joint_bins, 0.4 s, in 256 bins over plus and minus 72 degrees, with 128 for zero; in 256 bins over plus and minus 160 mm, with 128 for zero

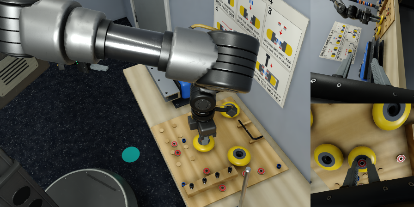R joints 63 70 -114 101 -42 -17 -17, 323 -502 786, 0 0 -100, -74 -67 0, 21. L joints 47 25 -117 83 33 25 -37, 410 -40 882, 13 -99 0, 0 0 -100, 46. Torso joints 840. Camera -185 -747 1605, 52 43 -74, 51 -85 -13

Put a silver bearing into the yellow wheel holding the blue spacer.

128 128 128 127 128 128 128 80 128 128 128 128 128 128 128 106 128
